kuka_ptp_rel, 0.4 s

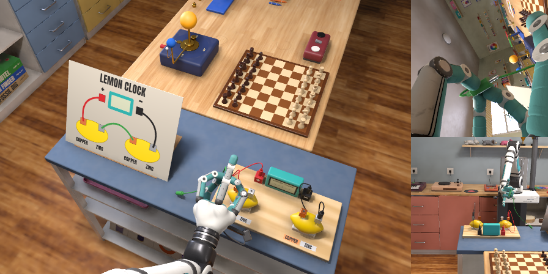R joints 22 18 130 -30 -68 -84, 672 -119 260, 99 10 10, -8 98 -16, 9, tips 0 -12 132, 88 -29 145, 7 10 132, -8 11 132, -95 -31 143. Torso joints 549. Base. Camera 239 -261 1008, 55 26 -79, 42 -91 0

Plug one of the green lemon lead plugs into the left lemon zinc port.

PTP_REL {A1 10.34, A2 13.09, A3 -12.10, A4 -24.71, A5 -4.41, A6 12.88}
GRIP(0.0)
